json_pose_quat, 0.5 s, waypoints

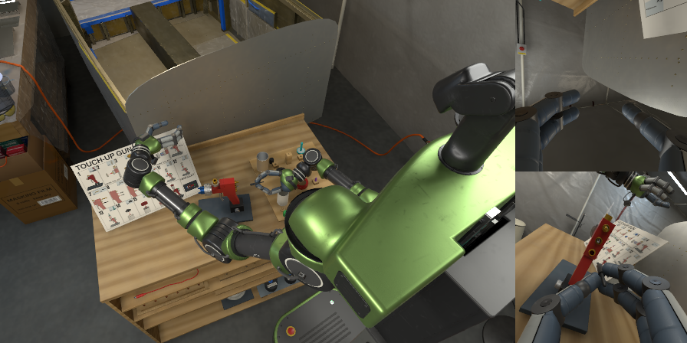R 552 70 1027, 44 90 -3, 74 -34 58, 0, tips 0 -8 145, 12 10 147, -12 3 145. L 792 284 1249, 42 -90 -11, 91 42 -4, 51, tips 0 34 145, 12 -33 146, -12 -34 146. Base. Camera -84 457 2066, 52 -32 -79, -53 -85 -1
{"right": {"position": [0.552, 0.070, 1.027], "rotation": [0.170, -0.464, -0.548, -0.675], "gripper": 0.000, "thumb": [0.000, -0.008, 0.145], "index": [0.012, 0.010, 0.147], "middle": [-0.012, 0.003, 0.145]}, "left": {"position": [0.792, 0.284, 1.249], "rotation": [0.556, 0.389, 0.635, -0.370], "gripper": 0.051, "thumb": [0.000, 0.034, 0.145], "index": [0.012, -0.033, 0.146], "middle": [-0.012, -0.034, 0.146]}, "base": [0.000, 0.000, 0.000]}

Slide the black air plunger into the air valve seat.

{"right": {"position": [0.557, 0.113, 1.016], "rotation": [0.160, -0.426, -0.566, -0.687], "thumb": [0.000, -0.004, 0.144], "index": [0.012, 0.001, 0.143], "middle": [-0.012, 0.001, 0.144]}, "left": {"position": [0.792, 0.285, 1.248], "index": [0.012, -0.034, 0.146], "middle": [-0.012, -0.033, 0.146]}}
